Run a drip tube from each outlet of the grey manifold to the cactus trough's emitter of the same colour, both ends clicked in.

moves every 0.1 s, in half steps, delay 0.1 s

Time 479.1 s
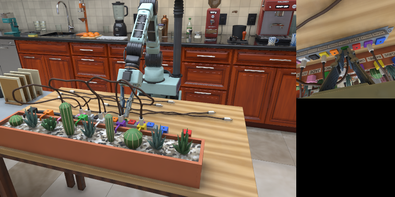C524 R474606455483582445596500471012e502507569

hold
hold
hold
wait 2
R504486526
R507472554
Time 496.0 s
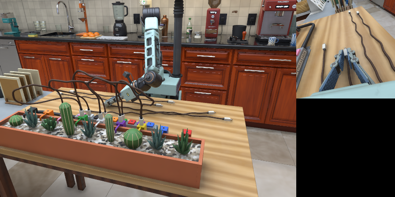C524 R448619504418553523527500596012e505520550

hold
hold
hold
R503472498497502499500
R508444493492504498500
R514432489477510493500
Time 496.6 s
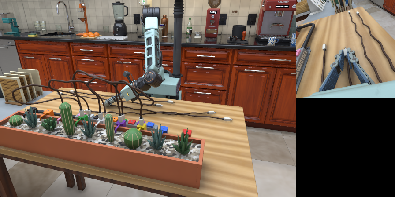C524 R448617504418553523527500596012e505519551

R518438487463518489500
R521444488456522489500
R524452490455522487500
R527456491456520485500
R530460491455520483500
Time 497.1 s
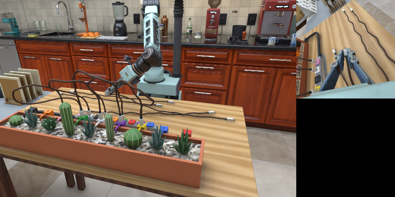C524 R454599501429569514545530584012e506507570

R533464492456520485500
R534466491456520482500
R537468492457520479500
R537472492457520479500
R539476488459520478500
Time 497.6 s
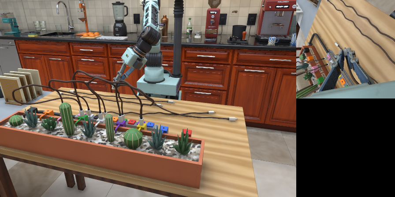C524 R463590499442581497564549559012e507502583

R541476482458520476500
R537482476459520475500
R530490468461520474500
R521498457462522472500
R512508451464522468500
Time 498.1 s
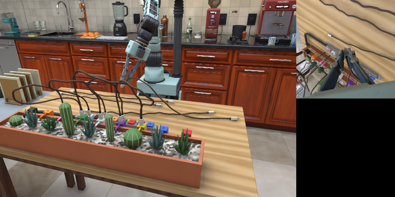C524 R474585492460587472586547522012e508499596

R500518446466524467500
R490522445467526469500
R483528445470526469500
R479532445471528468500
R473536444474530469500
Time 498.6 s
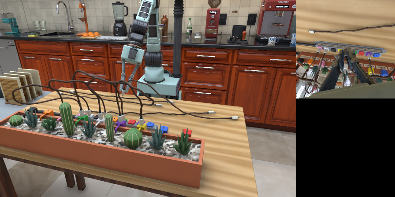C524 R473589479476586455597524492012e506500592

R470538439475528471500
R472538435484518482500
R477536439493508492500
R485530448
R487520463498500501500
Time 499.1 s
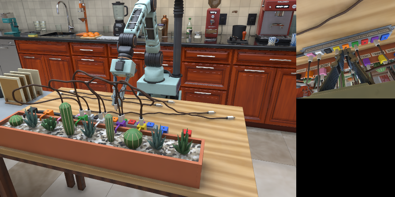C524 R466599462483582446596500471012e500504577

R494510483
hold
hold
hold
hold
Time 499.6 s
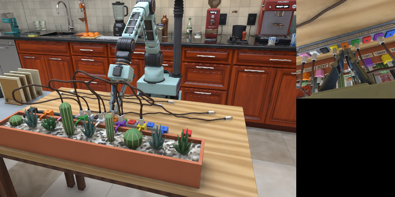C524 R464602457483582445596500471012e498507572

R502504499
R502508499498500501500
R502512499
R502510499
R500508500
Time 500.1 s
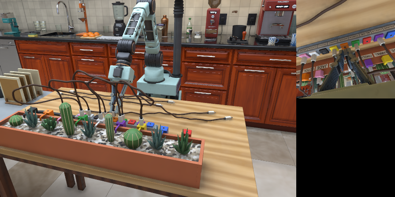C524 R465603457483581444596500471012e498507572

R500504500
hold
hold
R500514500502500499500
R501526502503500498500
R499540503506500499500
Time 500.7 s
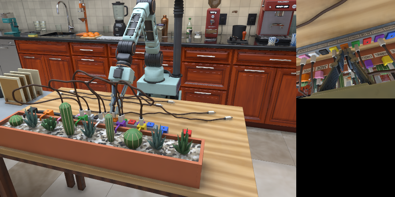C524 R465604457483581444596500471012e498507571

R499554503510500497500
R499562503
R501558502511500496500
R501554502
R501550502
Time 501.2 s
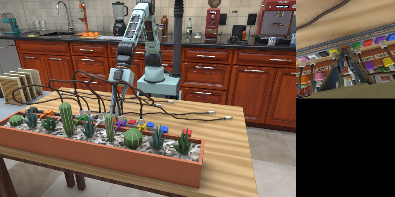C524 R465606457483581444596500471012e498508570

R501534502508500498500
R500518500504500500500
R500506500502500499500
R500496500
R500494500500500500500
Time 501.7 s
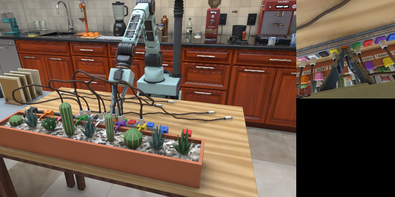C524 R465606457483581444596500471012e498507571

hold
hold
R500494500500500500511
hold
hold
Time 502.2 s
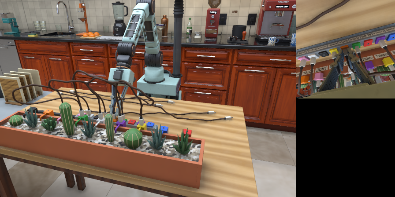C524 R464605457483581444596500471022e498507571

R500502500
hold
hold
R512486523
R526472547
R556464557502502496500
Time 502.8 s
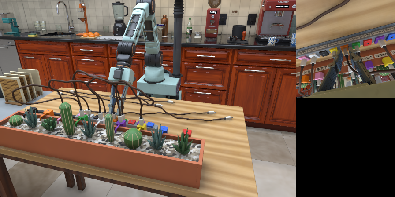C524 R465605459483581444596500471023e499506573

R582470551508506490500
R600478533518514480500
R602488513527520472500
R599496498531524467500
R604500494534524463500
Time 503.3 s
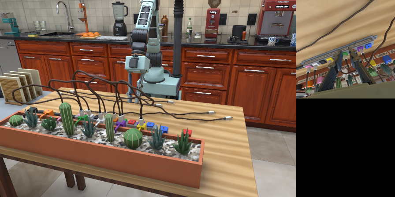C524 R489597470491590458591490459023e506503580

R600502491531524463500
R600504488531524463500
R600504488531524463500
R599506489530524465500
R600504491529524464500
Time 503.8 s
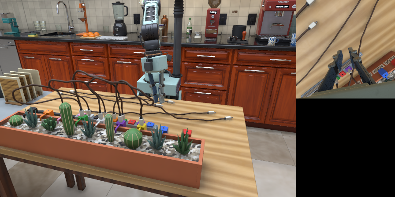C524 R514597468514598483575479437023e506509566

R599506489529522464500
R597506491529524464500
R595506492529524464500
R596506493529524464500
R597510491529524464500
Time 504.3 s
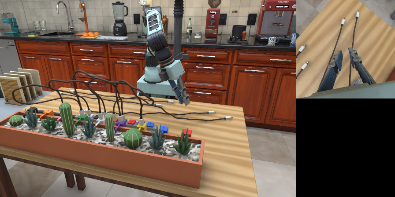C524 R543598466547588506548480415023e507522547

R596510493529522464500
R595512494529524464500
R596520496529524466500
R594528497525520468500
R583538499519516477500
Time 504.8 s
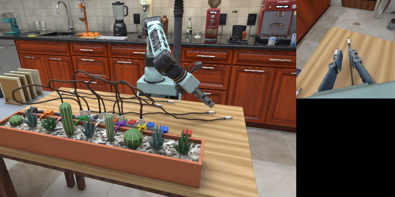C524 R567602465572568515526493404023e507531539

R564544498509510488500
R543540502
R524534502
R511520503
hold
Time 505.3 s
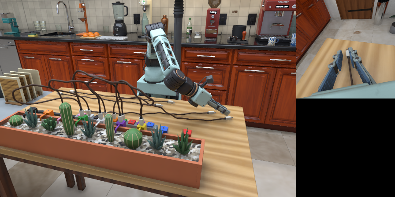C524 R583612465580558515519500402023e509537534

R498500501500500500500
hold
R499502498
R508512498
R514524496
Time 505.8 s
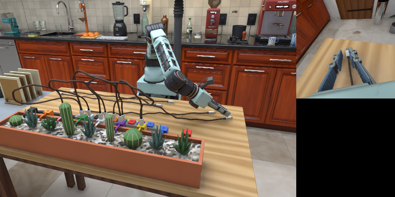C524 R583613465580558515518500402023e510538533

R512526497502502499500
R504522500
hold
R500504500
hold
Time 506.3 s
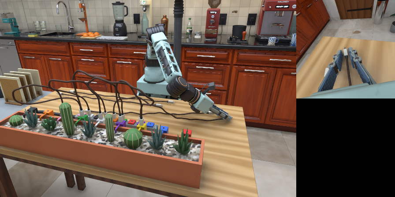C524 R585618465581557515518501402023e510540532

hold
R500500500500500500477
hold
hold
hold
hold
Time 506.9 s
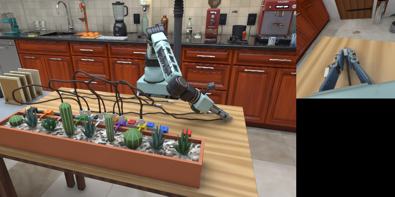C524 R585618465581557515518501402012e510540532

hold
hold
hold
R493470500
R484438500498498501500
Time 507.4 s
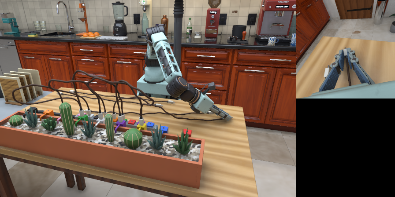C524 R585616465581557515518501402012e510539532

R469410500491496505500
R457404498487494510500
R433406498478490518500
R413420499472488524500
R395442500468486529500
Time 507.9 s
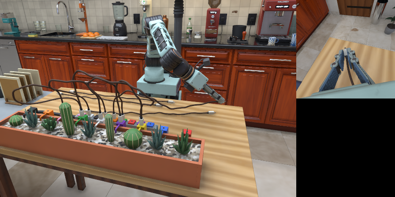C524 R572594465574567511524489403012e508529540

R388464500469484530500
R384478502469484530500
R383486503467484531500
R378488503469486533500
R377490504469486533500
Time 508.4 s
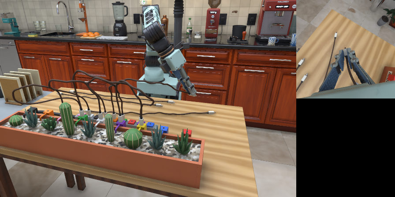C524 R538585465549587493544469416012e504515557

R374490504470486535500
R374490504471486534500
R377492504475488532500
R372492505475488532500
R374492504477486532500
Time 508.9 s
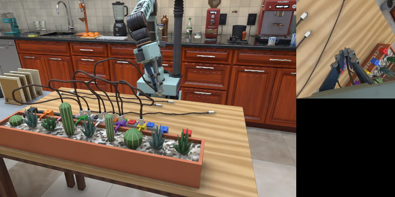C524 R507583465526593475563464431012e502508568

R373494502481488530500
R370496501481488530500
R371496503483486529500
R371496503485486530500
R370496501487486529500
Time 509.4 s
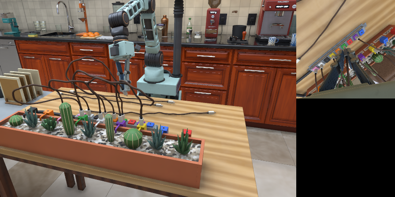C524 R468581465503591459581473448012e497505576

R370496501489486528500
R373498502489486525500
R370498501489486525500
R373498499489486525500
R373500495491484524500
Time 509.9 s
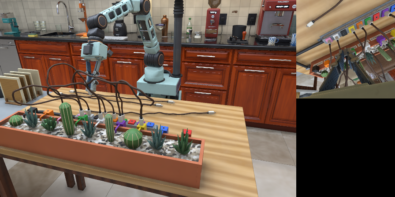C524 R436581465490586450591488460012e490507575

R371502491494486520500
R380508479495490515500
R397516464496492509500
R423522453497496507500
R448526449
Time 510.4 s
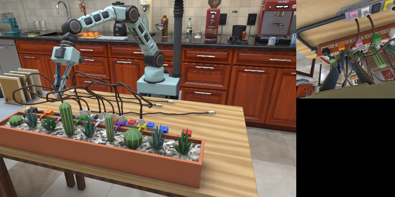C524 R405583459484582445596499471012e474517567

R473520455
R486516464
R494508483
hold
hold
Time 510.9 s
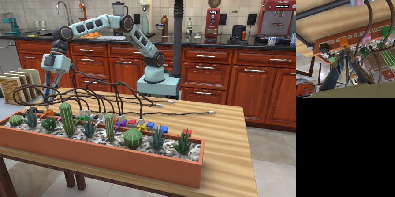C524 R399588450483581444596500471012e467527557

R502500499
hold
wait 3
R500502500
R500506500
R500510500501500502500
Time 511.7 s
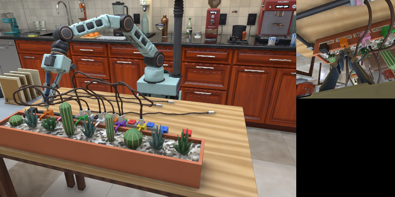C524 R399588450483581444596500471012e467527557

R500512500
hold
hold
hold
R500518500502500499500
R498532501502500496500
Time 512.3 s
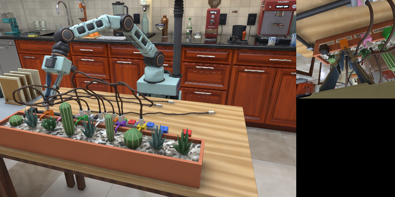C524 R399589450482581444596501471012e467527557

R498546501506500494500
R499560498509500495500
R499568498511500496500
R499570498512500493500
R499568498
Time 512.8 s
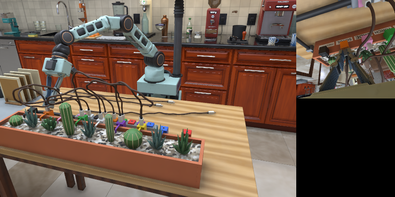C524 R399592450483581443596500471012e466528557

R499564498
R499544498508500498500
R500522500504500500500
R500506500503500501500
R500494500
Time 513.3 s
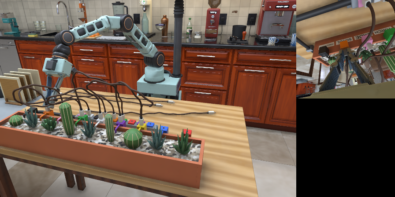C524 R399592450483580443596500470012e467527558

R500492500500500500500
hold
hold
R498492501498500501511
hold
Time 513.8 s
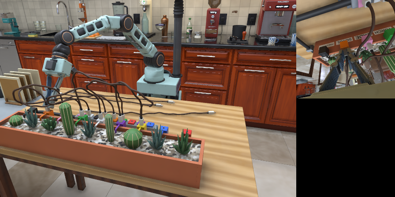C524 R399592450483581444596500470012e467527558

hold
hold
hold
hold
hold
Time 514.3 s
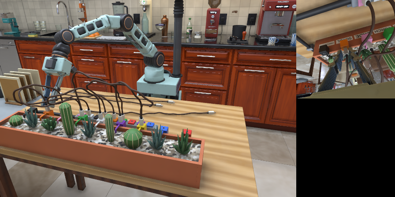C524 R399590450482580443596500470023e467526558

hold
hold
R500502500
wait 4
R509492527
R518482557
R526468582502496503500
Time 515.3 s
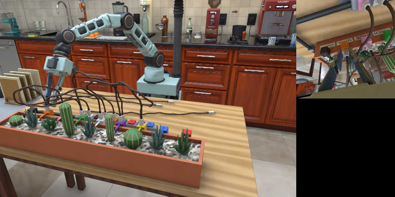C524 R401589456482580443595500470023e469521563

R534470592506492506500
R535472582514482515500
R533478566523472526500
R530484554529468532500
R531484551531468533500
